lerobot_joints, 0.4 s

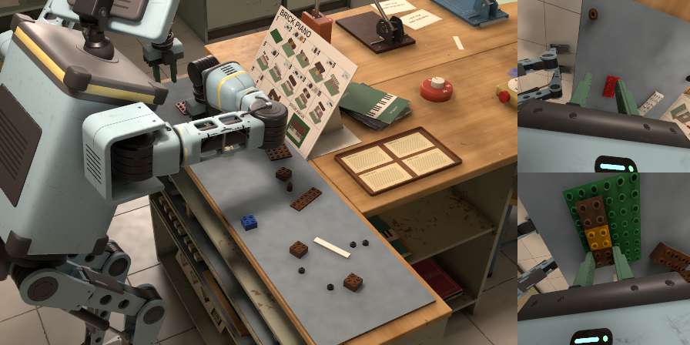R joints 113 11 -91 103 82 -90 8, 425 19 836, 1 0 -100, 99 -12 1, 30. L joints 125 59 -94 123 92 -89 -32, 430 258 895, 0 0 -100, 99 -12 0, 40. Torso joints 361. Base. Camera -414 -1357 1993, 46 62 -63, 80 -60 0
{"right_j1.pos": 113.2, "right_j2.pos": 11.3, "right_j3.pos": -90.7, "right_j4.pos": 102.6, "right_j5.pos": 82.2, "right_j6.pos": -89.6, "right_j7.pos": 8.0, "right_grip.pos": 28, "left_j1.pos": 125.3, "left_j2.pos": 58.7, "left_j3.pos": -93.8, "left_j4.pos": 123.1, "left_j5.pos": 92.3, "left_j6.pos": -89.0, "left_j7.pos": -32.4, "left_grip.pos": 37, "t1.pos": 361.3, "forward.pos": 0.0, "left.pos": 0.0, "turn_left.pos": 0.0}

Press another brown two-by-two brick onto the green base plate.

{"right_j1.pos": 113.1, "right_j2.pos": 11.3, "right_j3.pos": -90.5, "right_j4.pos": 102.4, "right_j5.pos": 82.3, "right_j6.pos": -89.9, "right_j7.pos": 7.9, "right_grip.pos": 0, "left_j1.pos": 125.4, "left_j2.pos": 58.7, "left_j3.pos": -93.8, "left_j4.pos": 123.0, "left_j5.pos": 92.3, "left_j6.pos": -89.1, "left_j7.pos": -32.5, "left_grip.pos": 37, "t1.pos": 360.9, "forward.pos": 0.0, "left.pos": 0.0, "turn_left.pos": 0.0}
